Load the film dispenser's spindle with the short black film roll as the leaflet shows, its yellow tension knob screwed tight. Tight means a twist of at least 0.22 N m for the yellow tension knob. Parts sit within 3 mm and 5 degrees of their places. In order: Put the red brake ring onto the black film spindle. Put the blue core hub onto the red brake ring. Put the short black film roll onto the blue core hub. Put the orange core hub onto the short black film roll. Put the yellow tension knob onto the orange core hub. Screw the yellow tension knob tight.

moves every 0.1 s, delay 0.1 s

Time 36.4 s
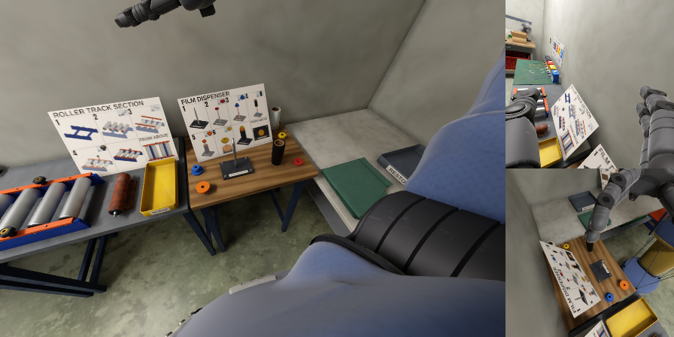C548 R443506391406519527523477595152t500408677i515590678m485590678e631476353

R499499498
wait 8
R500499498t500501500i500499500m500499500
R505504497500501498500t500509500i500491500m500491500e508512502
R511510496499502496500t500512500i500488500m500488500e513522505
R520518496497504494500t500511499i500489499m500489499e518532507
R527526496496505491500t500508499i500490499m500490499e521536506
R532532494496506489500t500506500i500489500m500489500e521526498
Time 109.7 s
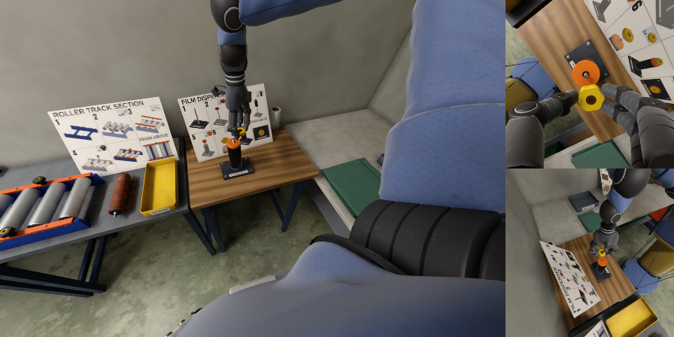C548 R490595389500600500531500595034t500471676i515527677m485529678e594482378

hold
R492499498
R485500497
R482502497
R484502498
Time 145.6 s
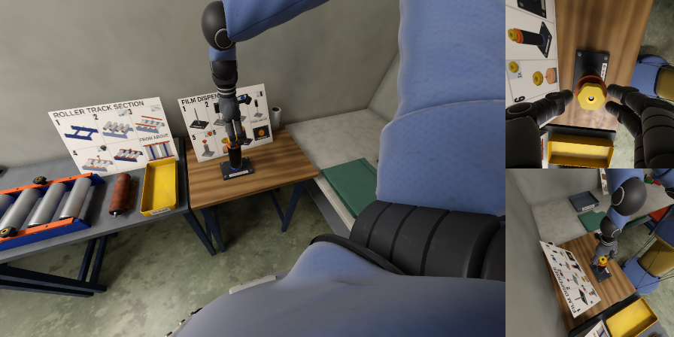C548 R482605389500600500545500410053t500462677i515537678m485537678e582476378

R499499498500451501500
R499498498500451501500e498493496
R499498498500451500500
R499498497500451500500
R500499498500451500500e497494496
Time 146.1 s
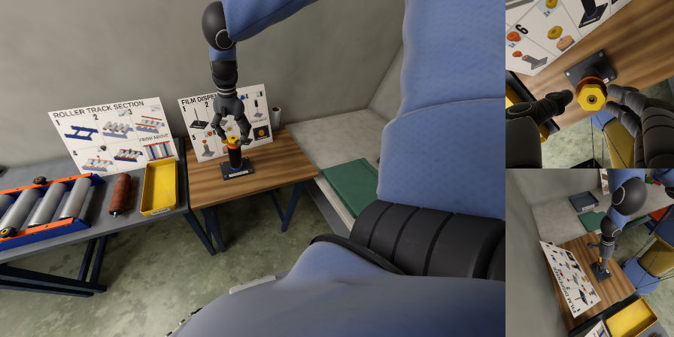C548 R482604389500600499598500481053t500462677i515537678m485537678e580471376

R500499498500451500500
R500498497500451500500e497492495
R500498497500451500500
R500498498500451501500e497492495
R500499498500455501500e502502501
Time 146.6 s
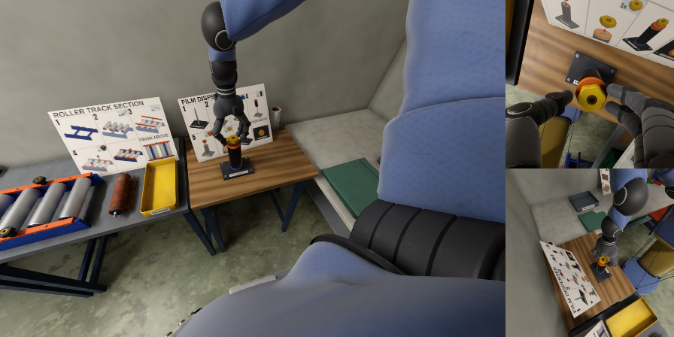C548 R482604388500600500574500567053t500462677i515537678m485537678e578466373

R500499498500461500500e511521512
R501500499500472500500e513528516
R500499500500487500500
hold
hold
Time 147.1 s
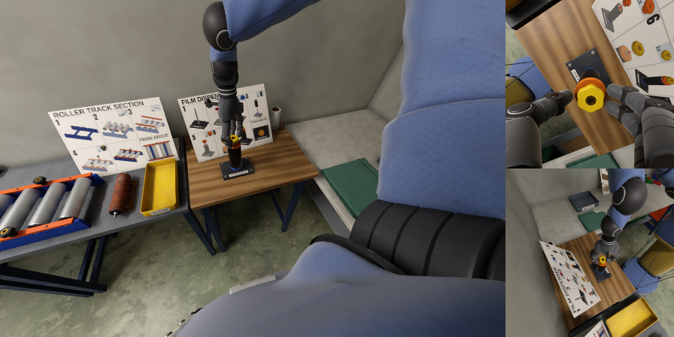C548 R482605388500600500524500597053t500462677i515537678m485537678e581472376

hold
R500499498
hold
hold
R500499498
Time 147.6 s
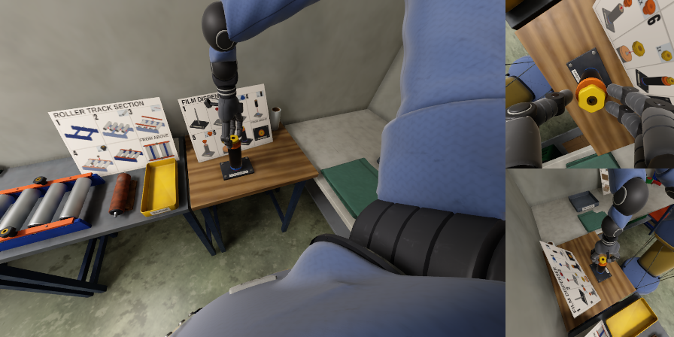C548 R482605388500600500524500597053t500462677i515537678m485537678e581472376

hold
hold
hold
Rt500509500i500492500m500491500e503508504
Rt500512500i500488500m500487500e505513507
Rt500512500i500488500m500487500e505514507
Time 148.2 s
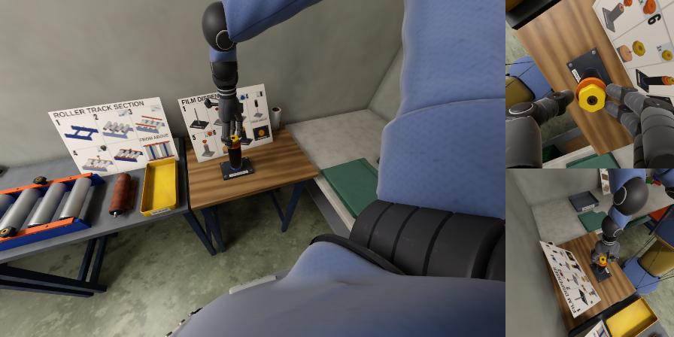C548 R482605388500600500524500597044t500466677i515533678m485533679e581473377

R499498499500501500500t500501499i500499499m500498499e505512506
R499499498t500510495i500493497m500492496e503509505
R499499497500503500500t500520491i500486494m500484493e502506503
R499498498500513500500t500524490i500482494m500481493e502505502
R499497498500525500500t500522491
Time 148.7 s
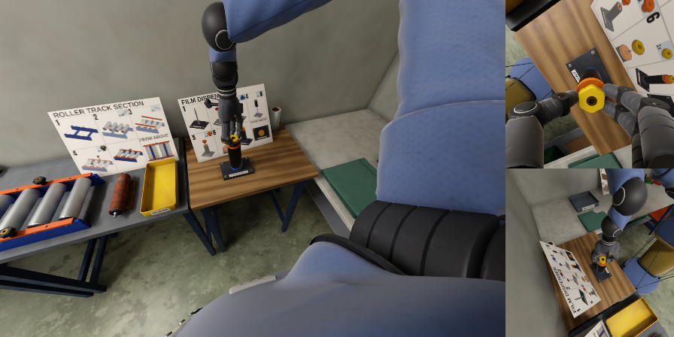C548 R482605388500600500528500596035t500472675i515529677m485530678e583477379

R499497498500537500500t500524491i500480494m500478494
R499497498500545500500e503508504
R499497499500548500500
R499497498500548500500
R499497498500548500500e503509504
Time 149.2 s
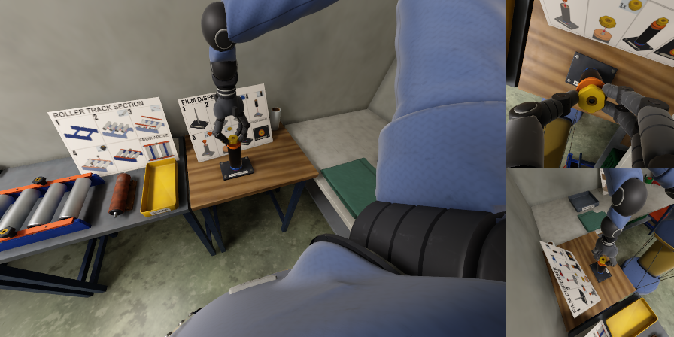C548 R482605388500600500586500551034t500473675i515529677m485530678e584480380

R499498498500549500500
R499498498500549500500
R500497498500548500500e504509503
R500497497500548500500e501501500
R499498497500547500500e501499499
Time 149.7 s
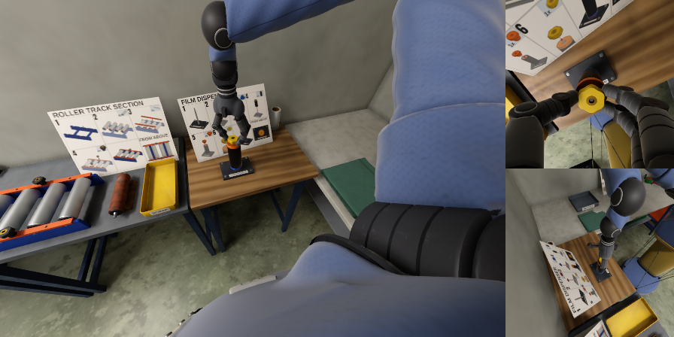C548 R482605389500600500594500465034t500472675i515528677m485529678e585484382

R499498497500547500500
R499497497500547500500e503507503
R499498497500548500500
R499498497500548500500e503508503
R499498497500548500500
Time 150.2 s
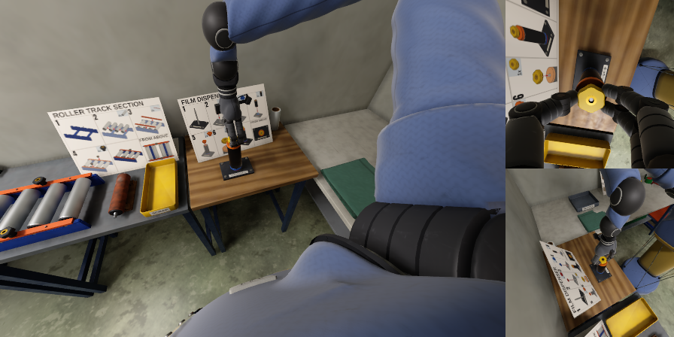C548 R483605389500600500533500406034t500472676i515528677m485528678e586486382

R499498497500548500500
R499497497500549500500e503508503
R499498497500549500500
R498498497500549500500e502507503
R498497497500548500500
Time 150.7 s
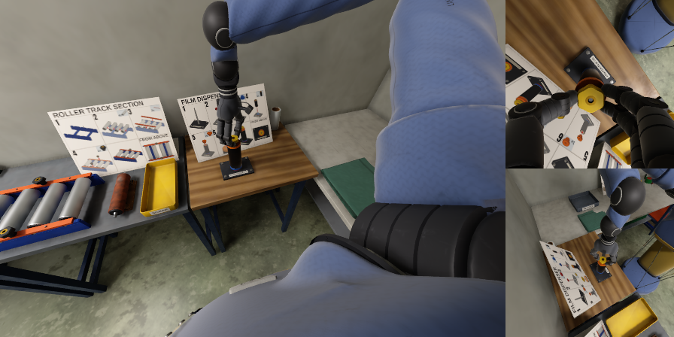C548 R483605389500600500447500415034t500471676i515527677m485528678e587489384

R498498497500547500500e501505502
R498498498500543500500e501498499
R498497498500536500500
R498497498500529500500
R499498498500523500500e503503501
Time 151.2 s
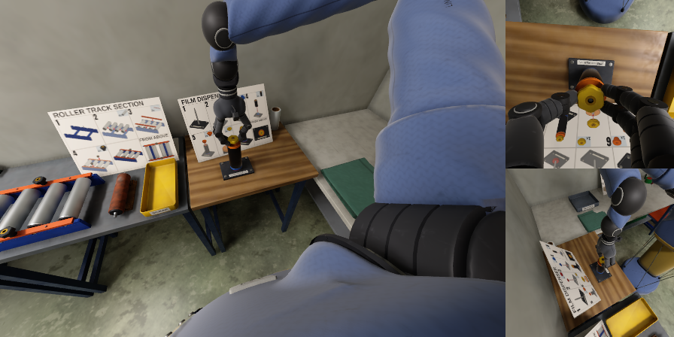C548 R483605389500600500403501476034t500471676i515527677m485528678e587490384

R499498498500519500500e501493497
R498498498500516500500e499487494
R498498498500513500500
R499497498500512500500e502499499
R499498498500512501500
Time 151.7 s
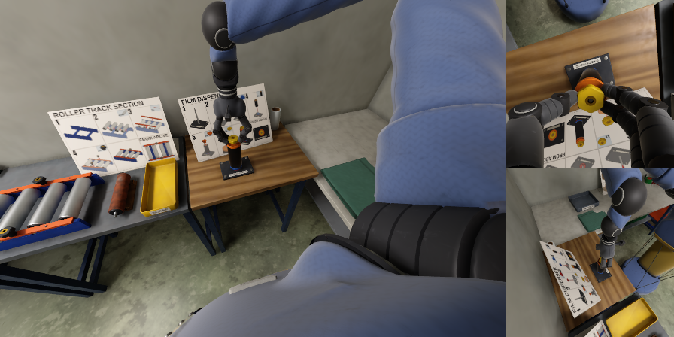C548 R483605389501600500400501507033t500471676i515527677m485528678e586486383

R499498498500513500500
R499497498500513500500
R498498498500512500500
R499498498500512500500e502501500
R499498498500513500500t500526490i500484495m500481494
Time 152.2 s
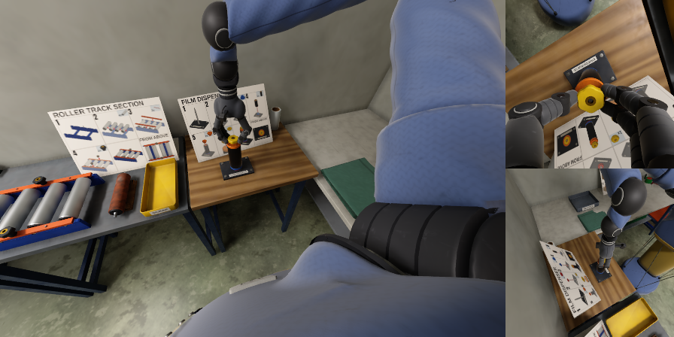C548 R483605388500600500404500528033t500471676i515526677m485528678e586487383

R499498498500513500500
R499498498500512500500
R499498499500510500500
R499498499500507500500
R499498499500505500500
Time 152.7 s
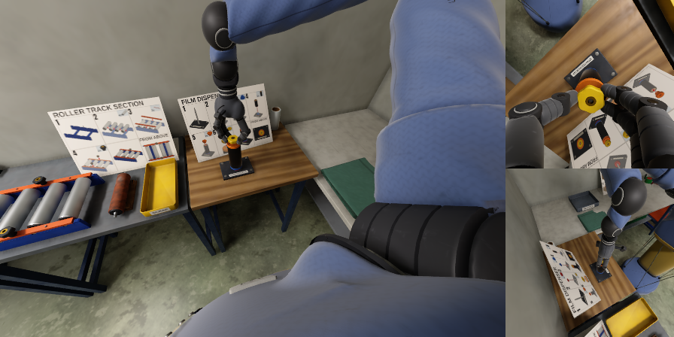C548 R483605388500600500411500547033t500472676i515526677m485528678e586488384

R499498499500505500500
R499498499500505500500
R500499499500499500500
hold
hold
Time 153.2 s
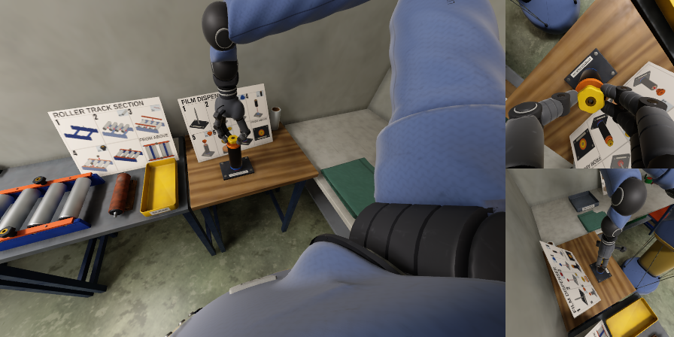C548 R483605388500600500412500548033t500472676i515526677m485528678e586488384

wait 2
R499499499500502500500
R499499499500504500500
R499499499500504500500
R499499499500504500500
hold
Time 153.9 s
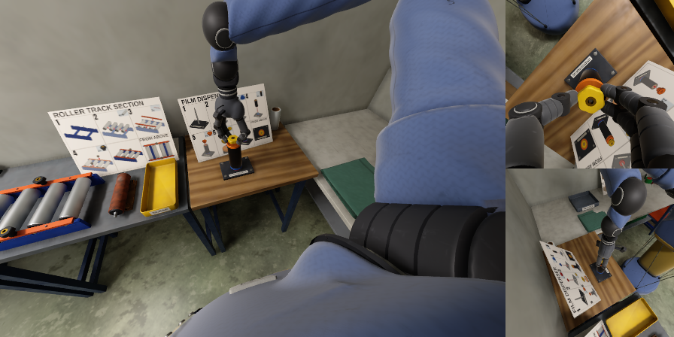C548 R483605388500600500414500551033t500472676i515526677m485528678e587488384

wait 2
Rt500513496i500492498m500490497
R500498499t500501500i500499500m500499500
Rt500499500i500501500m500501500
Rt500497500i500502500m500502500
Rt500497500i500503500m500503500
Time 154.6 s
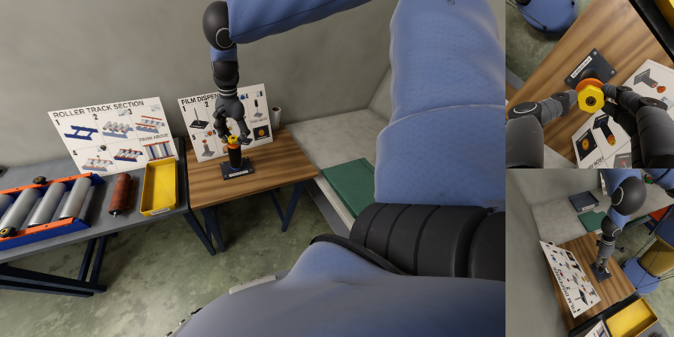C548 R483605388500600500415500553036t500470676i515527678m485530678e587489384

Rt500492500i500509500m500508500
R499499498t500484500i500518500m500515500
hold
hold
hold
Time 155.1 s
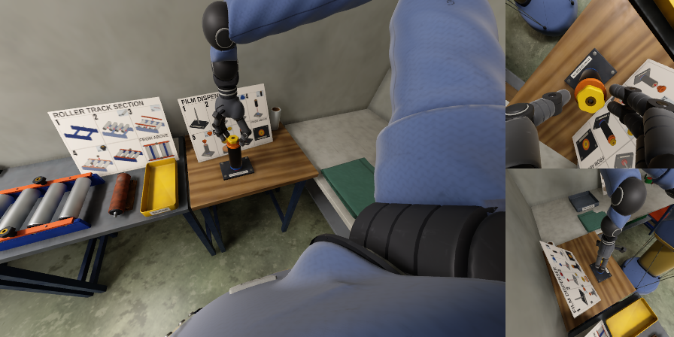C548 R483605388500600500415500553065t500455676i515543678m485543678e587489384

hold
Rm500501500
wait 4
R500494498
R500485498
R501476497e504489493
R502470494e503474485
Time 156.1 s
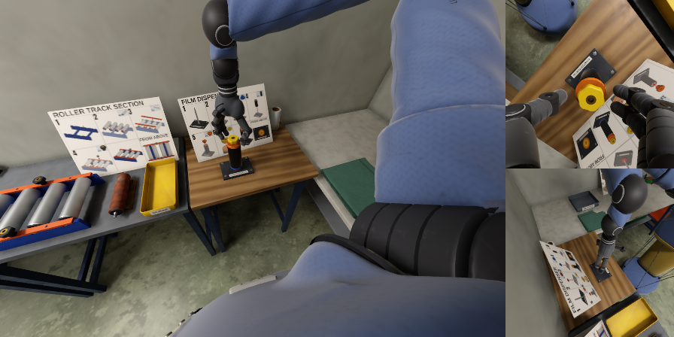C548 R483602388500600500415500553072t500452676i515546678m485546678e587488383

R505469487e506469480
R510468479e513476481
R513470474
R514473473
R512479477
